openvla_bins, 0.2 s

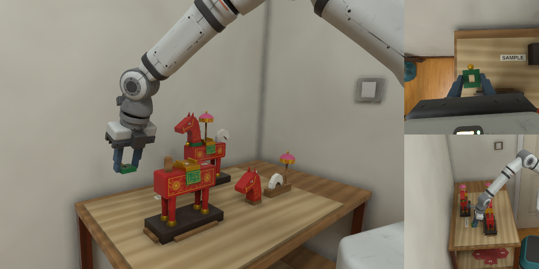R -198 80 665, -27 87 42, 73 -10 68, 39. Camera 1177, 2 -98 -17

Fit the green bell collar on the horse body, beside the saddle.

139 114 120 129 85 121 87
